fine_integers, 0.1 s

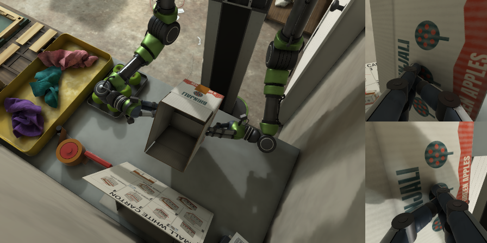R 434 -135 179, -31 90 -30, -81 -42 -42, 0, tips 0 19 140, 12 17 157, -12 23 158. L 417 62 148, 42 -84 34, -76 -53 -38, 0, tips 0 -18 141, 12 -17 157, -12 -21 157. Base. Camera 838 112 1062, -40 -16 -90, -36 93 -1
43390,-13451,17915,-18440,7646,9734,0,0,1876,14024,1152,1666,15667,-1151,2272,15767,41736,6228,14848,11121,-10697,20667,0,0,-1762,14130,1151,-1678,15703,-1151,-2071,15745,0,0,0

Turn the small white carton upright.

42823,-12798,18237,-19748,6262,7591,0,0,3208,13003,1152,-1334,14767,-1151,1488,15568,41961,5890,14071,8533,-11930,21896,0,0,-3196,12946,1151,1702,14603,-1152,-1530,15542,-7,-5,0
